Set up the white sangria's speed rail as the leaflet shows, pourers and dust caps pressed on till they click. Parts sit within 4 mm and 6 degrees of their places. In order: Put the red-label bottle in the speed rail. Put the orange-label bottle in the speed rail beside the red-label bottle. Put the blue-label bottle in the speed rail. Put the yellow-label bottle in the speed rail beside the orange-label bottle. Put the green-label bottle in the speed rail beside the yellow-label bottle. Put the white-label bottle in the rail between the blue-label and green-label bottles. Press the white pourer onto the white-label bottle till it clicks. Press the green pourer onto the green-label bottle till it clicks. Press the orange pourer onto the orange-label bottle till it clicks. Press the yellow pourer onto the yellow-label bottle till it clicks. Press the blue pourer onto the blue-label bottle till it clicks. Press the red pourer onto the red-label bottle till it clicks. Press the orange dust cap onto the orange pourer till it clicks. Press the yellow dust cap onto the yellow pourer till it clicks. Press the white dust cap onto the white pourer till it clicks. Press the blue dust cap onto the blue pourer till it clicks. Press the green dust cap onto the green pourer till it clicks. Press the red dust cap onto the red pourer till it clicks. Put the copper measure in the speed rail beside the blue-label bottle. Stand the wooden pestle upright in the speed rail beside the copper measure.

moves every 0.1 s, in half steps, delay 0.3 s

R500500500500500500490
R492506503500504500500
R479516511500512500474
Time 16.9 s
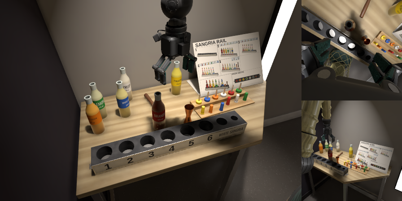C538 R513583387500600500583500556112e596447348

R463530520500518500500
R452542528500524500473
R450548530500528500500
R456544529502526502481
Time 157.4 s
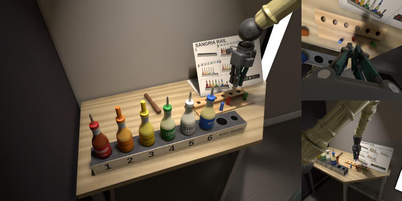C538 R587616426500600500596500529010e657473379

R429448444e466468475
R429450444e464470475
R427452444e464472475
R427454444e462474475
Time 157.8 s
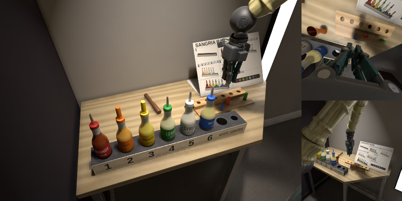C538 R572603415500600500596500529010e650464372

R427456442e460476476
R427456442e460476476
R427456442e458478476
R425458443e458480476
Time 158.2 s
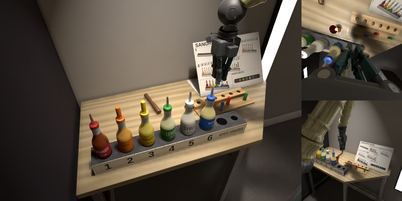C538 R559594404500600500596500529010e641456366

R425460443e454482477
R427466444e454484479
R431472448e453486481
R447486459e462494488
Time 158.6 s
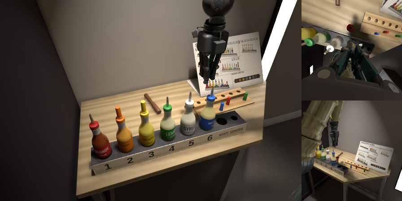C538 R542584391500600500596500529010e631451360

R464498473e471498496
R480506487e482502503
R491506495500500500500e490502503
R498504498
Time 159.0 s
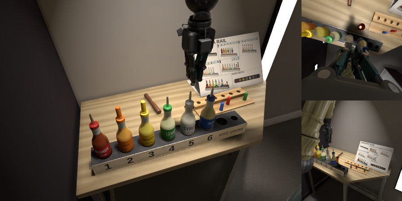C538 R527579379500600500596500529010e621447354

hold
hold
hold
hold
R500510490
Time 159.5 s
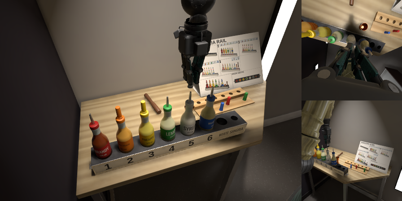C538 R525580378500600500596500529010e618447355

R501518482500500502500
R500522486
R501524494
R500530500
R500534500
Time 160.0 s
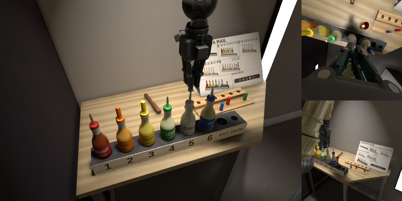C538 R526582376499600500596501529010e617447354

R500536500
R500536500502500500500e475508510
R500530498
R500522498
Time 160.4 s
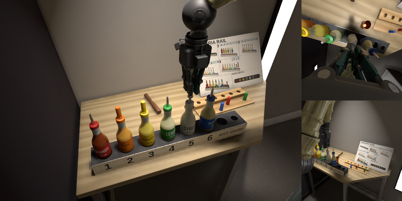C538 R526589376499600500596501529010e613448356

R500514500
R500514500
R500510500
R500506500
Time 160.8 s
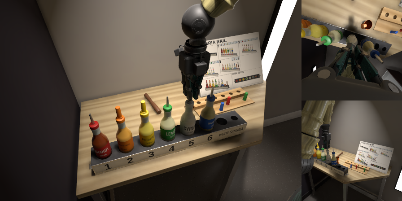C538 R526594376500600501596500529010e608449357

R500504500
R500502500
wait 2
R500500500500500500522
hold
R500498498
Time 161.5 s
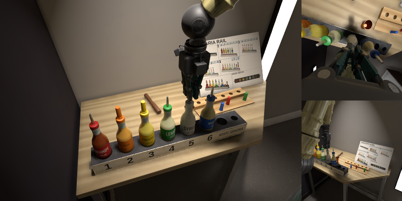C538 R526594376500600500596500529010e609450357

R500490498
R500468498
R505446503
R523440521e566492494
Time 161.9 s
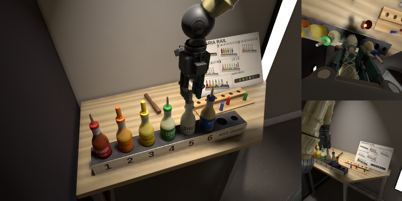C538 R526594376500600500596500529032e609450357

R546448540500500500503e582500506
R563480557e575510515
R573512566e562518525
R573532568
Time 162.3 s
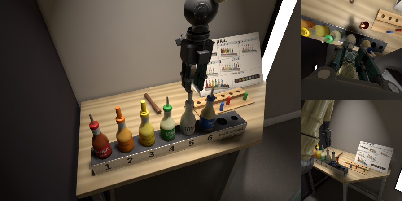C538 R528584377500600501596500529032e618447355

R573538568
R573544566e543528532
R570546564
R568552565500500498500
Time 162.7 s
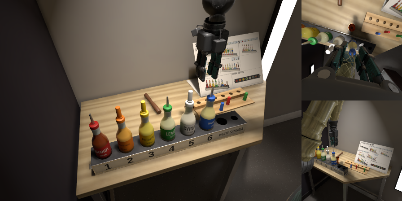C538 R543584391499600500596501529035e633451360

R566556561e529532534
R563562557e526534537
R561570554e516536538
R549582545e498536543
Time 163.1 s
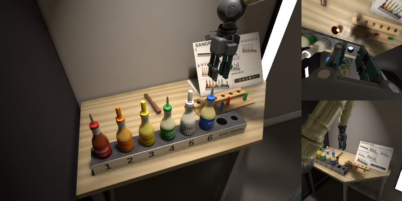C538 R559594406499600499596501529035e643458367

R538592535e483538547
R524596523e467538549
R516596514e457538547
R509578509e459530537
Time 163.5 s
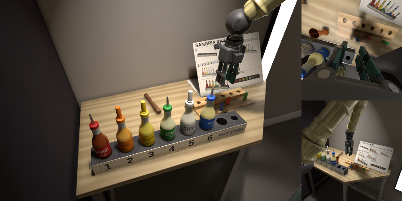C538 R572610418500600499596501529035e647467376

R503554504e467522525
R500532500
R500518498
hold
